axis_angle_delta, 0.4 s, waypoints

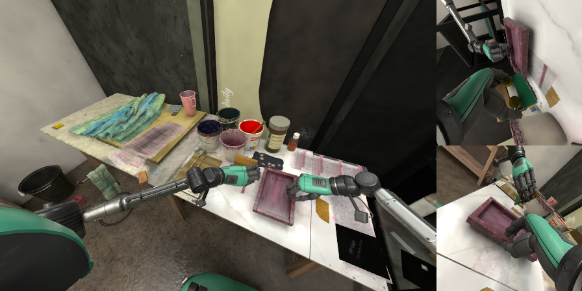R 490 -156 39, 3 26 -96, 11 96 26, 9, tips 16 35 124, 24 59 125, 7 59 125, -10 43 56, -22 42 51. L 518 53 103, 89 -12 -44, 14 99 2, 83, tips 16 0 124, 22 -98 125, 4 -98 125, -12 -98 122, -27 -92 108. Base. Camera 140 25 596, 69 23 -69, 29 -96 -4

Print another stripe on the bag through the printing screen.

right position: 0.7 4.7 -0.7; rotation: -0.05 0.05 1.00 0.5; gripper: 0.0; thumb: 0.3 2.0 -0.8; index: -0.2 -1.1 -0.4; middle: -0.1 -0.9 -0.4; ring: 0.0 0.0 0.0; little: 0.1 -0.1 0.1
left position: 0.0 0.0 0.0; gripper: 6.8; thumb: 0.1 -4.6 -0.7; index: -0.1 3.5 -0.1; middle: -0.1 0.9 -0.1; ring: 0.0 0.7 0.1; little: -0.1 -0.1 0.0
base: 0.0 0.0 0.0
